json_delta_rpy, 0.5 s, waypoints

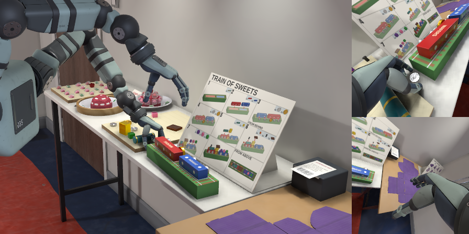R 550 -88 328, 0 0 -100, 100 0 0, 81, tips 13 -10 103, 18 89 104, 3 90 105, -11 90 102. L 445 334 18, 10 -46 -88, -98 -22 0, 25, tips 12 -13 104, 12 -65 105, 5 -37 62, -8 -34 56. Base. Camera 729 -1238 685, -12 94 -33, 99 13 1

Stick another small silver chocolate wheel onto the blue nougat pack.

{"right": {"position": {"x": 0.1, "y": 0.0, "z": -0.1}}, "left": {"position": {"x": -0.2, "y": 0.3, "z": -8.6}, "thumb": {"thumb_x": -0.1, "thumb_y": -1.5, "thumb_z": 0.0}, "index": {"index_x": 0.0, "index_y": 1.0, "index_z": 0.0}, "middle": {"middle_x": 0.0, "middle_y": 0.0, "middle_z": 0.1}, "ring": {"ring_x": 0.0, "ring_y": 0.0, "ring_z": -0.6}}, "base": {"forward": -0.1, "left": 0.0, "turn_left": 0.0}}
